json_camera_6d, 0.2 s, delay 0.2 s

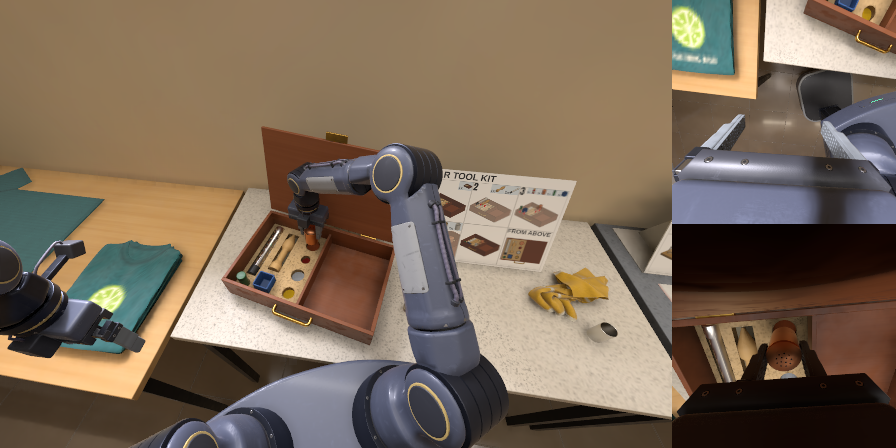R -81 28 847, 0 64 77, 94 26 -22, 44. L -392 195 442, 0 64 77, 99 8 -7, 110. Base. Head -14 50. Camera 766, 0 -64 -77
{"right": {"position": [-0.081, 0.028, 0.847], "rotation": [0.343, -0.719, 0.604, 0.939, 0.263, -0.220], "gripper": 0.044}, "left": {"position": [-0.392, 0.195, 0.442], "rotation": [0.107, -0.762, 0.638, 0.994, 0.084, -0.067], "gripper": 0.110}, "base": [0.000, 0.000, 0.000], "head": [-0.243, 0.873]}

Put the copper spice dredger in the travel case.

{"right": {"position": [-0.079, 0.037, 0.857], "rotation": [0.339, -0.721, 0.604, 0.941, 0.263, -0.215], "gripper": 0.036}, "left": {"position": [-0.392, 0.195, 0.442], "rotation": [0.107, -0.762, 0.639, 0.994, 0.084, -0.066], "gripper": 0.110}, "base": [0.000, 0.000, 0.000], "head": [-0.242, 0.873]}
